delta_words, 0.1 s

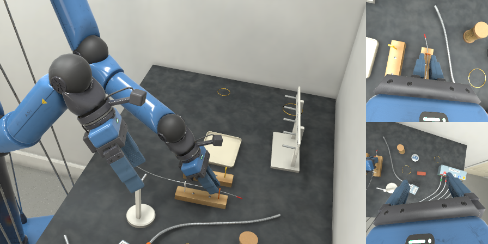R -62 632 650, 53 82 -22, 4 -29 -96, 94. L 131 943 919, 56 82 -13, -21 0 -98, 16. Base. Camera 1006, 3 61 79, 100 -5 0

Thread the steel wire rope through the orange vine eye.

R right 0 L right 0 tipaway 0 open 8 B500500500
